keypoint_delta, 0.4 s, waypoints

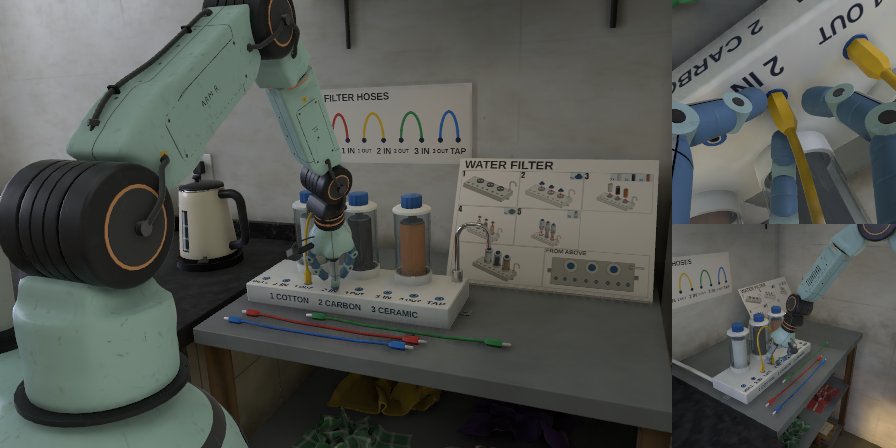R -31 427 1128, 0 92 40, -8 -40 91, 27, tips 0 -21 147, 19 11 147, -18 10 147. Base. Camera 495, -2 27 96, 100 6 0

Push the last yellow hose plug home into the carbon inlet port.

R503485488499498504500502496t500500500i499500500m500500500 B500500500
